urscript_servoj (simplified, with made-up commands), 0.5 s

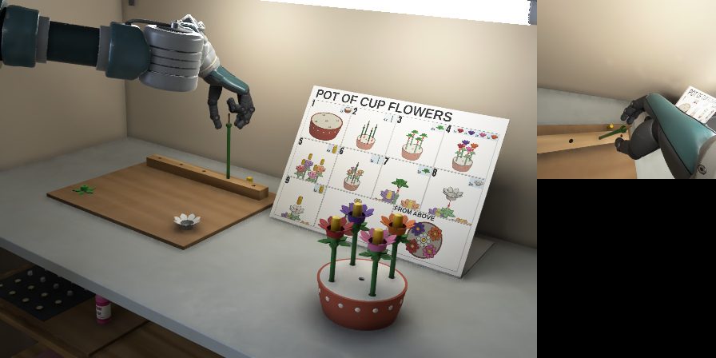R joints 72 60 -75 85 45 -79 77, 620 -418 168, 0 0 -100, 64 -77 0, 33, tips 15 22 124, 23 70 126, 6 70 126, -10 40 66, -22 39 59. Torso joints 754. Base. Camera -699 -898 543, 90 26 -34, 29 -96 3
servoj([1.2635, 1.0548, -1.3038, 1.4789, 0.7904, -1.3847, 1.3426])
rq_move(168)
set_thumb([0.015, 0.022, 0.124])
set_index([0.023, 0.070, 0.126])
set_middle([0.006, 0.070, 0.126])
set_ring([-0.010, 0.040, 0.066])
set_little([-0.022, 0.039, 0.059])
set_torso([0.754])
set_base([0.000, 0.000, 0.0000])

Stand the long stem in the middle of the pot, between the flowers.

rq_move(220)
set_thumb([0.015, 0.030, 0.124])
set_index([0.024, 0.058, 0.126])
set_middle([0.006, 0.058, 0.126])
set_ring([-0.010, 0.040, 0.067])
set_little([-0.021, 0.039, 0.059])
